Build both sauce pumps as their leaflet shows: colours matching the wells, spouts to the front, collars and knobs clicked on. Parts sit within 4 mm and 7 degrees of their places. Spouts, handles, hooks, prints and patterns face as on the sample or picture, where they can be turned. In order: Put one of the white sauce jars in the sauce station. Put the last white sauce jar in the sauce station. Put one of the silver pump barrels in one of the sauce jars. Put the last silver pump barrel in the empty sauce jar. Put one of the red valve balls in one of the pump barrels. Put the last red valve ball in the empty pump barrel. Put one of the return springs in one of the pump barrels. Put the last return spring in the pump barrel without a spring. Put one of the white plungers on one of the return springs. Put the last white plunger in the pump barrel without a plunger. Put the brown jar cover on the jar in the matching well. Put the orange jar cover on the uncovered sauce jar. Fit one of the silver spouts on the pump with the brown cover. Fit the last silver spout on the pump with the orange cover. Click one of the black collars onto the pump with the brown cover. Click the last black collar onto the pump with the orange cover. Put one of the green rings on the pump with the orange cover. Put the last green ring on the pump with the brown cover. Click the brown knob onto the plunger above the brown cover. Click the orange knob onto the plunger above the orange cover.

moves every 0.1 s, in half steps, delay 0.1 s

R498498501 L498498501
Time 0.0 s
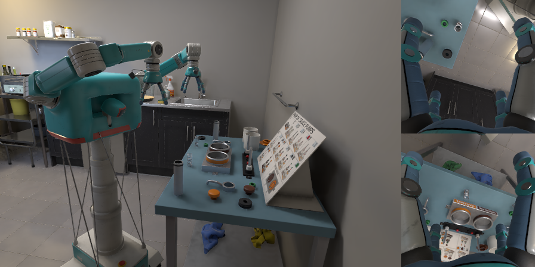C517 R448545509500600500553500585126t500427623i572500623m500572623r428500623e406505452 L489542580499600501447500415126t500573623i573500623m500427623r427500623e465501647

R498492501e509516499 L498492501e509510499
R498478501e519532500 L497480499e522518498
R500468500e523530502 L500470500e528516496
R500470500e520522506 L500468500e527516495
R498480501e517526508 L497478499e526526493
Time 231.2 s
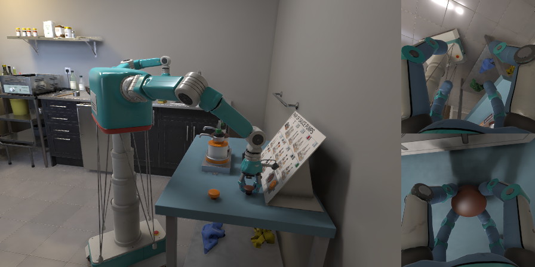C517 R553620456500600500414500449037t500476622i526500622m500526623r476500623e493526456 L433558704499600500550500587070t500542623i541500623m500459623r458500623e363516706

R498460504i453500457
R495434515r546500457
R492416531
R487410546
R483414558501500502500
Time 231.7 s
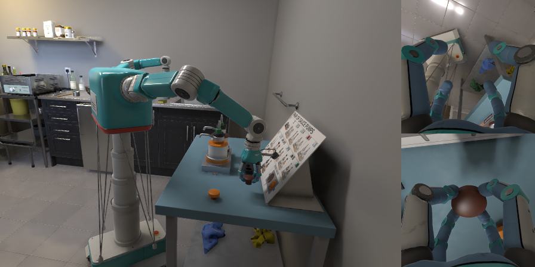C517 R551603463501600500414501449036t500476622i525500622m500525622r476500622e487517452 L433558704499600500550500587070t500542623i541500623m500459623r458500623e363516706

R483420567
R482424573
R480426577
R479430579
R479434579
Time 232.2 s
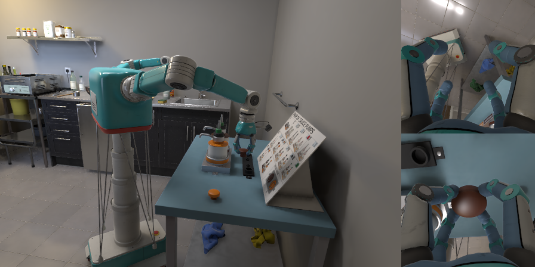C517 R547585481500600500414500449036t500476622i525500622m500525622r476500622e483511451 L433558704499600500550500587070t500542623i541500623m500459623r458500623e363516706

R479436582
R478440585
R476442586
R476442589e524486527
R477444588
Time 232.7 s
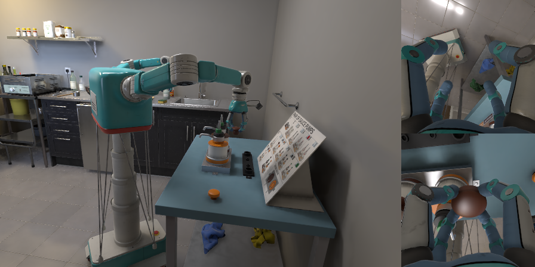C517 R541568504500600500414500449036t500476622i525500622m500525622r476500622e488509456 L433558704499600500550500587070t500542623i541500623m500459623r458500623e363516706

R477446590
R475452592
R475454592
R476456593
R476462593
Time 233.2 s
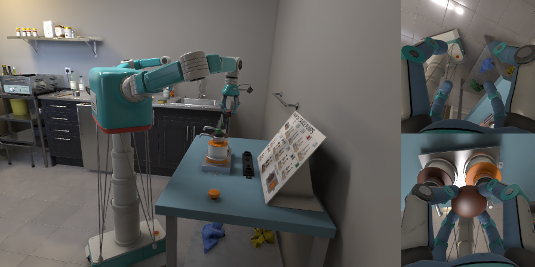C517 R534554532500600500414500449036t500476622i525500622m500525622r476500622e497506469 L433558704499600500550500587070t500542623i541500623m500459623r458500623e363516706

R477470590e531484563
R480486577e524486556
R486504549
R493512523
R497506507
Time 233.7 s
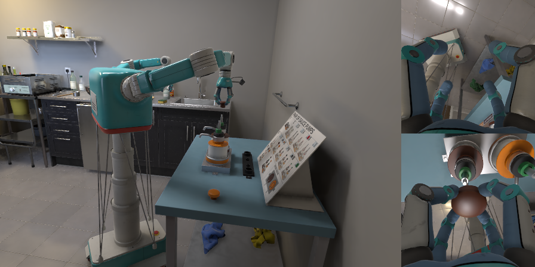C517 R530552549500600500414500449036t500476622i525500622m500525622r476500622e503504481 L433558704499600500549500587070t500542623i541500623m500459623r458500623e363516706

Rt500535474
hold
hold
R496522498
R496544500
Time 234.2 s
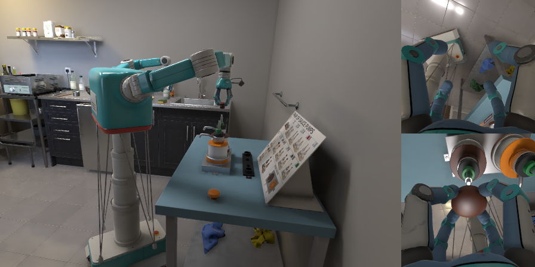C517 R529556549500600500414500449036t500476622i525500622m500525622r476500622e503504481 L433558704499600500549500587070t500542623i541500623m500459623r458500623e363516706

R497542499
R499530498
R499524498
R497522499
R497520499
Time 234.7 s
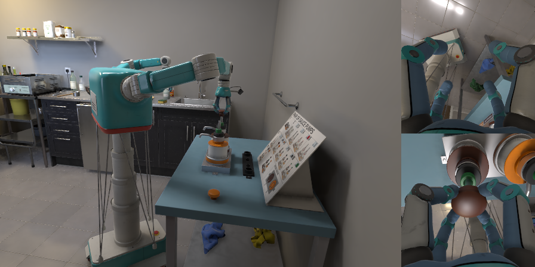C517 R529563549500600500414500449036t500476622i525500622m500525622r476500622e504508481 L433558704499600500550500587070t500542623i541500623m500459623r458500623e363516706

R497522499
R499530498
R501536497498500501500
R500538496t500536473i454500459m500453458
hold
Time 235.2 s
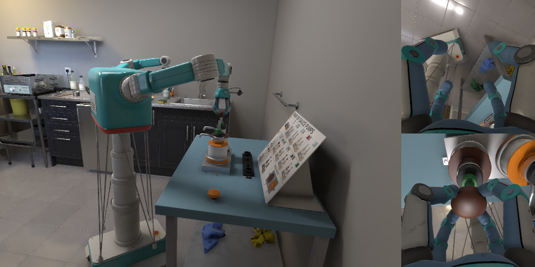C517 R529564550502600501414502449036t500476621i525500621m500525621r476500622e505508481 L432558704499600500550500587070t500542623i541500623m500459623r458500623e363516706

hold
hold
R503522493
R503508493
R502492496
R498478497
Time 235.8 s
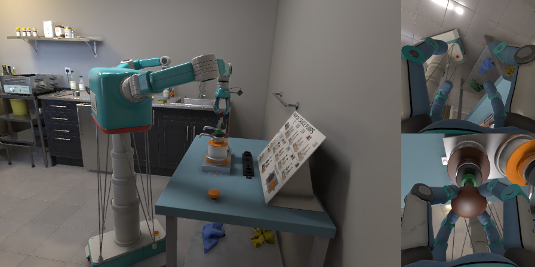C517 R530564549501600500414501449036t500476621i525500621m500525622r476500622e504508481 L433558704498600500550500587070t500542623i541500623m500459623r458500623e363516706

R497466499
R497464499
R499478498
R499490498
hold
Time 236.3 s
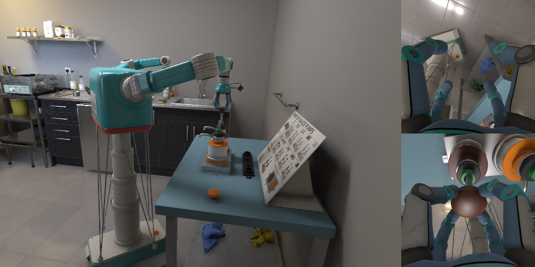C517 R529558549501600500414500449036t500476621i525500621m500525622r476500622e504506481 L433558704499600500550500587070t500542623i541500623m500459623r458500623e363516706

hold
hold
hold
R500510500
R500524500
R498528501
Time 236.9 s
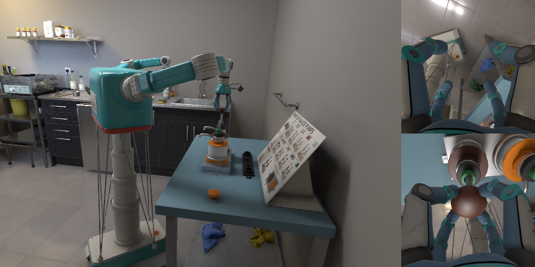C517 R529561549500600500414500449036t500476621i525500621m500525622r476500622e504507481 L433558704499600500550500587070t500542623i541500623m500459623r458500623e363516706

R497524499e501502502
R499514498
R499502498
hold
hold
Rt500521489i471500484m500470484r530500483
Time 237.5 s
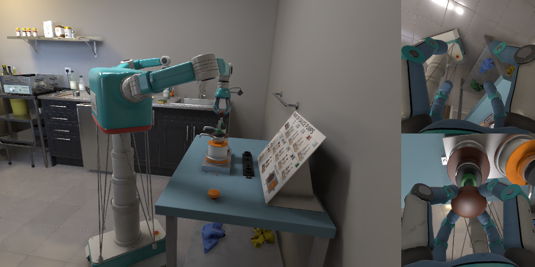C517 R529564550501600500414501449037t500476622i526500622m500526622r476500622e504507481 L433558704499600500550500587070t500542623i541500623m500459623r458500623e363516706

Rt500499500i499500500m500499500r501500500
R499500498t500499500i501500500m500501500r499500500
Rt500498500i502500500m500502500r498500500
Rt500497500i502500500m500502500r497500500
Rt500492500i507500500m500507500r491500500
Rt500489501i510500501m500510501r488500500
Rt500492501i508500501m500508501r491500500
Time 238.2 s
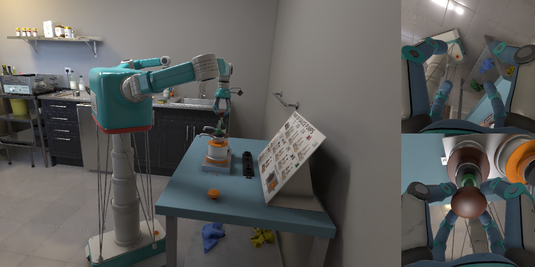C517 R530564549501600500414500449049t500469622i531500622m500531622r469500623e504507481 L433558704499600500550500587070t500542623i541500623m500459623r458500623e363516706

hold
R497494499
R497472499
R499450498
R499444498
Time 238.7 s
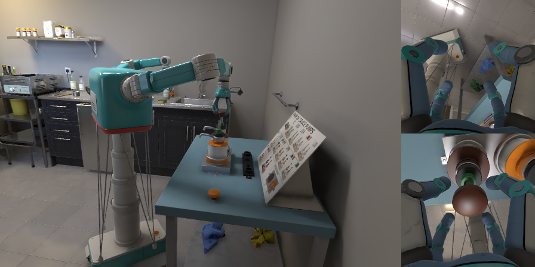C517 R529560550501600500414500449061t500463623i537500623m500537623r462500623e504506481 L433558704499600500550500587070t500542623i541500623m500459623r458500623e363516706

R497448499
R499468498
hold
hold
hold
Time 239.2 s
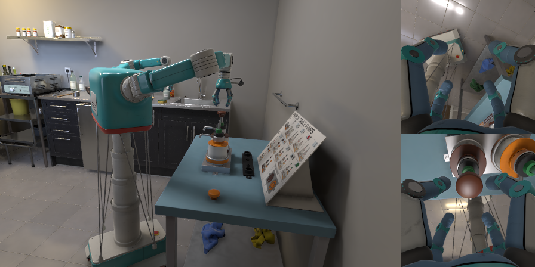C517 R529552549501600500414500449061t500463623i537500623m500537623r462500623e503504481 L433558704499600500550500587070t500542623i541500623m500459623r458500623e363516706

B496500498
B484500493
B471500487
R489492493 B467500485
B474499487
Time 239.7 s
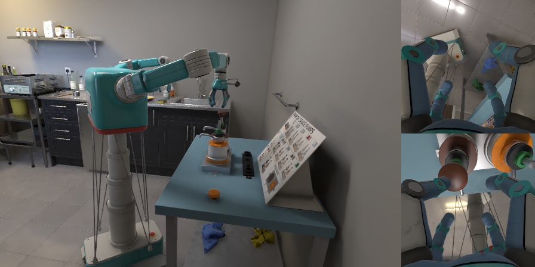C517 R519552541501600500413501451061t500463623i537500623m500537623r462500623e492504474 L426557698499600501551500586070t500542623i541500623m500459623r458500623e357516701

B488499490
hold
hold
hold
hold
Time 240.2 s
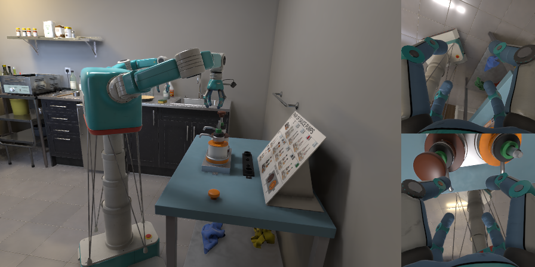C517 R518553537500600500412500452061t500463623i537500623m500537623r462500623e488504470 L428558696498600500553501585070t500542623i541500623m500459623r458500623e357516700

hold
hold
hold
hold
hold
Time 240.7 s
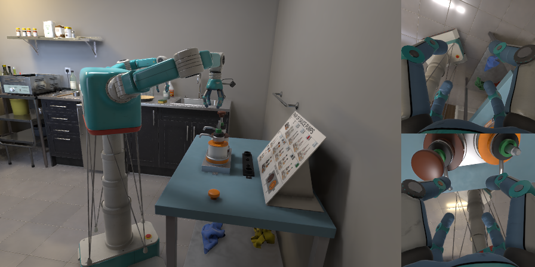C517 R517552537501600500412500452061t500463623i537500623m500537623r462500623e488504470 L427558695499600500553500585070t500542623i541500623m500459623r458500623e357516700

R498490482 B500500500
R500488462
R498500433
R495518411
R496530401
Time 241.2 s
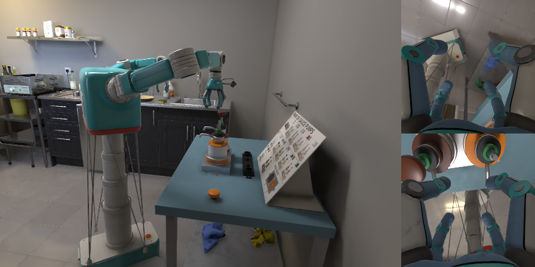C517 R517553524501600500412501452061t500463623i537500623m500537623r462500623e482505460 L427558695499600500553500585070t500542623i541500623m500459623r458500623e357516700

R499538401
R499542401
R497544402
R496546403
R498548407
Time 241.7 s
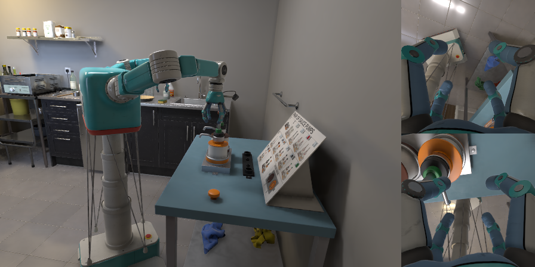C517 R517567494501600500412501452061t500463623i537500623m500537623r462500623e468508443 L427558695499600500553500585070t500542623i541500623m500459623r458500623e357516700

R499550408
R499552408
R497554409
R498558411
R499560413
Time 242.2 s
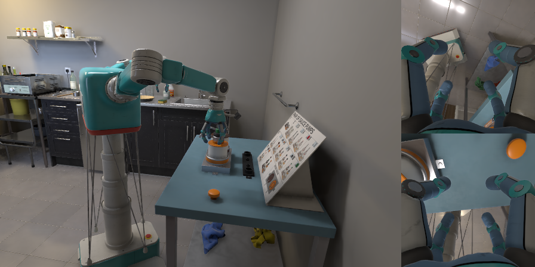C517 R517581472500600500412500452061t500463623i537500623m500537623r462500623e456508436 L427558695499600500553500585070t500542623i541500623m500459623r458500623e357516700

R499562416
R498566418
R498572423
R498578430
R499578442
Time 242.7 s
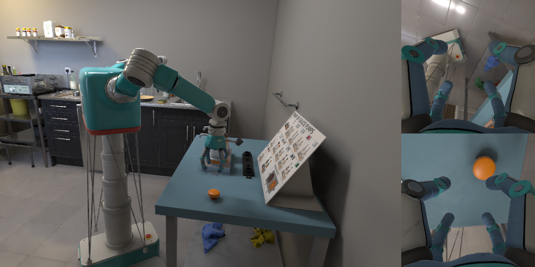C517 R517603449500600500412500452061t500463623i537500623m500537623r462500623e456510435 L427558695499600500553500585070t500542623i541500623m500459623r458500623e357516700

R499566461
R498548482
R498524494
R499506498
R498498501
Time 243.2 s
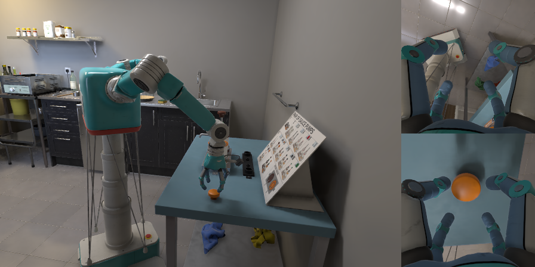C517 R517612445500600500412500452061t500463623i537500623m500537623r462500623e460513436 L427558695499600500553500585070t500542623i541500623m500459623r458500623e357516700

hold
hold
hold
R503516501
R506534501
R504536502
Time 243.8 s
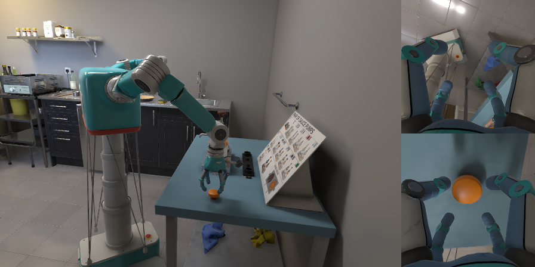C517 R517616446500600500412500452061t500463623i537500623m500537623r462500623e463515437 L427558695499600500553500585070t500542623i541500623m500459623r458500623e357516700

R501528502
R497516499
hold
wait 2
Rt500505500i495500500m500495500r504500500
hold
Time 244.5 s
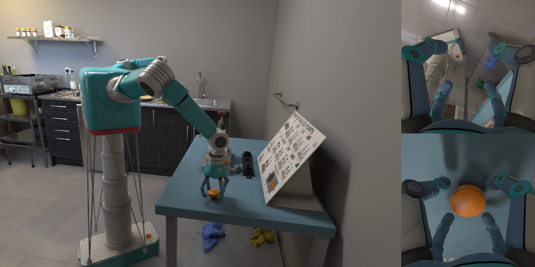C517 R517620446500600500412500452057t500465623i536500623m500536623r463500623e465517438 L427558695499600500553500585070t500542623i541500623m500459623r458500623e357516700

Rm500495500r504500500
Rt500504500i495500500m500495500r504500500
Rt500504500i495500500m500495500r504500500
Rt500504500i495500500m500495500r504500500
Rt500504500i495500500m500495500r504500500
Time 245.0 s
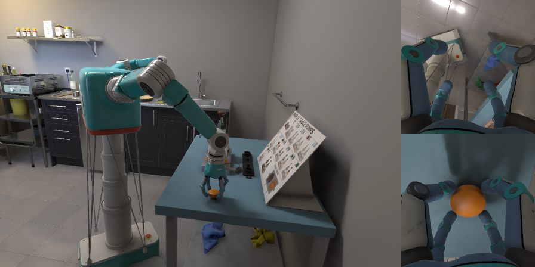C517 R517620446500600500412500452045t500471623i529500623m500529623r469500623e465517438 L427558695499600500553500585070t500542623i541500623m500459623r458500623e357516700

R500498500t500504500i495500500m500495500r504500500
Rt500504500i495500500m500495500r504500500
Rt500499500i501500500m500499500r504500501
Ri501500500r504500501
Rt500509497i487500495m500486495r511500496
Rt500526487i465500480m500465479r532500481
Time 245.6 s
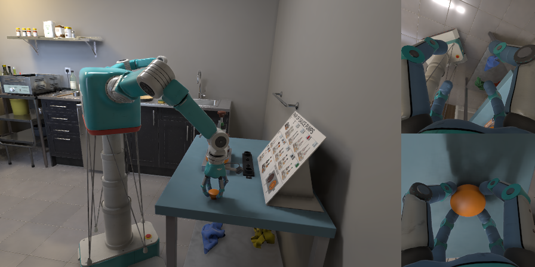C517 R517620446500600500412500452039t500474623i526500623m500525623r474500623e465517438 L427558695499600500553500585070t500542623i541500623m500459623r458500623e357516700

Rt500537475i453500460m500453459r545500461
R498484501t500532480i457500468m500457467r541500469
R499462506t500529483i461500473m500461473r537500475
R501438521
R502420541
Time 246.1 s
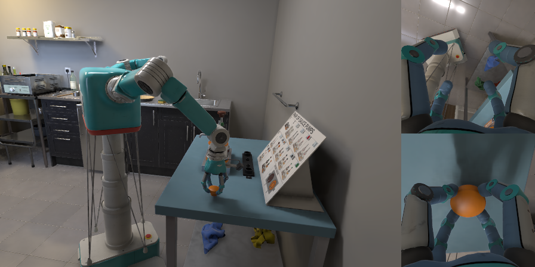C517 R518613448501600500412501452036t500475622i525500622m500525622r475500622e462514437 L427558695499600500553500585070t500542623i541500623m500459623r458500623e357516700

R505414556
R507416564
R508420568
R506420572
R506422572
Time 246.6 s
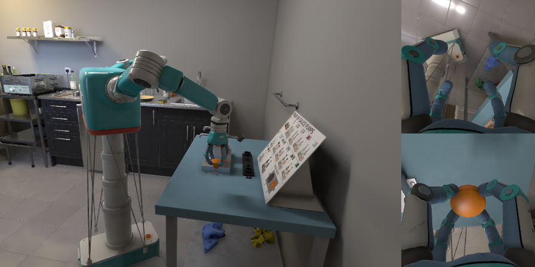C517 R520589467501600500412501452036t500475622i525500622m500525622r475500622e458510436 L427558695499600500553500585070t500542623i541500623m500459623r458500623e357516700

R507424574
R508428576
R507428578
R507428578
R507430578
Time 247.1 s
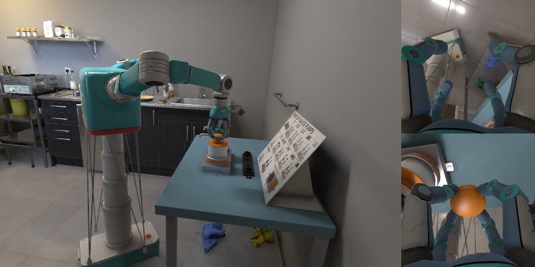C517 R521571487501600500412500452036t500475622i525500622m500525622r475500622e465509441 L427558695499600500553500585070t500542623i541500623m500459623r458500623e357516700

R508432580
R509432582e546490542
R509436582
R508444583
R506462569
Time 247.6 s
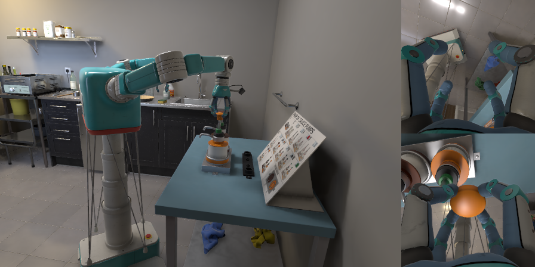C517 R524554509501600500412500452036t500475622i525500622m500525622r475500622e478507453 L427558695499600500553500585070t500542623i541500623m500459623r458500623e357516700

R504484547
R502498525
R499498510502500499500
Ri461501473m499461473r536501476
hold
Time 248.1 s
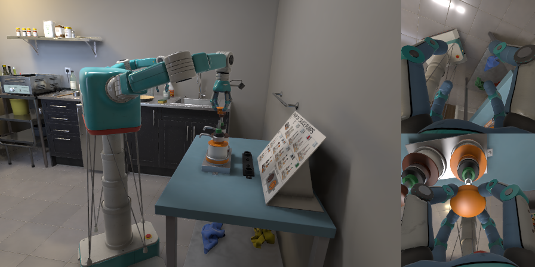C517 R525552516501600500412501452036t500475622i525500622m500525622r475500622e482507457 L427558695499600500553500585070t500542623i541500623m500459623r458500623e357516700

hold
hold
R496518498
R493536497
R496538498
R499530498
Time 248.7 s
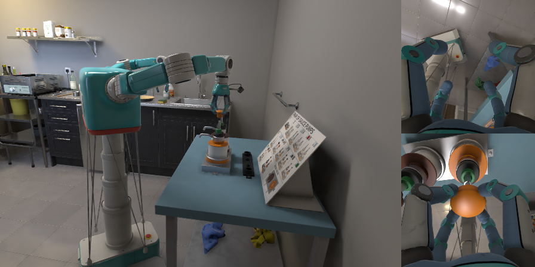C517 R524558516501600500412501452036t500475622i525500622m500525622r475500622e482509456 L427558695499600500553500585070t500542623i541500623m500459623r458500623e357516700

R497524499499500503500
R497520499
R499520498500500500500
R499518498
R497520499t500530481i459501470m499459470r538501474
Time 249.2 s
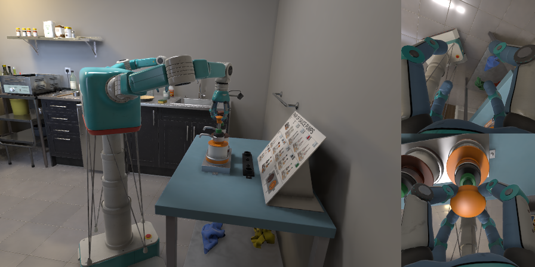C517 R524563516501600501412501452036t500475622i525500622m500525622r475500622e482511456 L427558695499600500553500585070t500542623i541500623m500459623r458500623e357516700

R499530498t500533477i456501464m499456464r542501468
R501536497t500536474i453500459m500453458r545500461
R500542496t500537473i453500457m500452456r546500459
R500542496
hold
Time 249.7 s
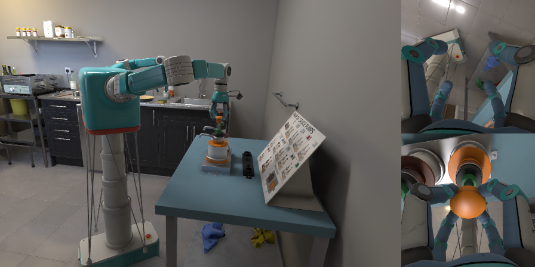C517 R524564517502600501412503452036t500475622i525500621m500524621r475500621e482511456 L426558696499600500553500585070t500542623i541500623m500459623r458500623e357516700

hold
R506502498500500500500 L506498498
hold
hold
hold
hold
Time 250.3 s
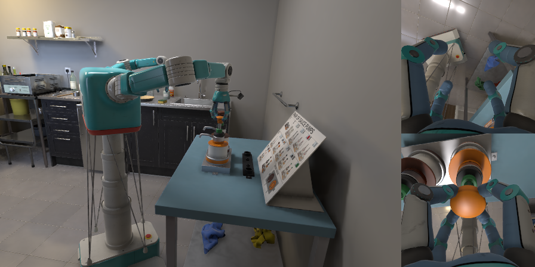C517 R525564517502600501412502452036t500475622i524500621m500524622r475500622e482511456 L427558695499600500553500585070t500542623i541500623m500459623r458500623e357516700

R501504497
R501502497
R499500498
R499498498
R499490498500500500500
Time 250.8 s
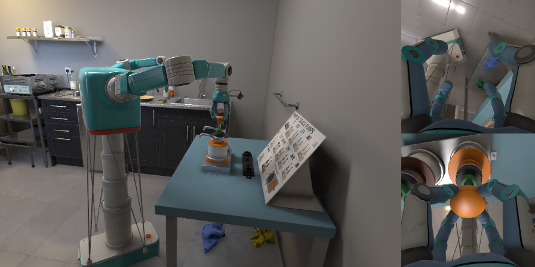C517 R525564516502600501412502452036t500475622i524500621m500524622r475500622e482511456 L427558695499600500553500585070t500542623i541500623m500459623r458500623e357516700

R497478499
R496468500499500503500
R494468499
R497478499
hold
